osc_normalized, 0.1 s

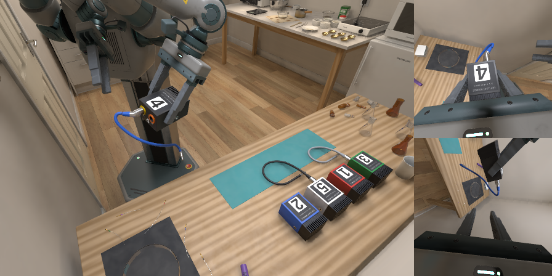R 408 180 372, 73 39 -56, 56 12 82, 42. L 450 371 340, 36 -46 -81, -49 -83 26, 75. Camera 889 624 672, -72 -20 -67, -24 97 -4

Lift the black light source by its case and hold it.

[0.008, 0.027, 0.013, -0.031, -0.056, 0.095, 0.34, -0.031, -0.096, 0.012, -0.022, -0.007, -0.103, -0.01]
